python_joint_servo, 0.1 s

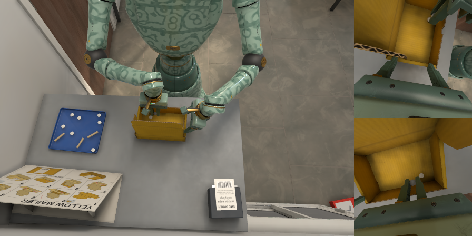R joints 46 17 -62 103 80 -128 110, 428 -60 66, 17 -1 -99, -1 -100 1, 14. L joints 39 22 -39 95 92 -108 -13, 463 82 77, 0 -44 -90, -100 1 0, 79. Torso joints 361. Base. Camera 833 68 1029, -37 -3 -93, -6 100 -1
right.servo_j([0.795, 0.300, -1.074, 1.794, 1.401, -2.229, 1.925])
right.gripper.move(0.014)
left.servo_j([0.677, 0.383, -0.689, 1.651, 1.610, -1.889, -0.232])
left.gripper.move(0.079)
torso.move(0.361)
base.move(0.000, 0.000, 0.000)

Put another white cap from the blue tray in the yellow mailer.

right.servo_j([0.737, 0.281, -1.093, 1.709, 1.232, -2.068, 1.797])
right.gripper.move(0.000)
left.servo_j([0.672, 0.373, -0.697, 1.626, 1.592, -1.886, -0.239])
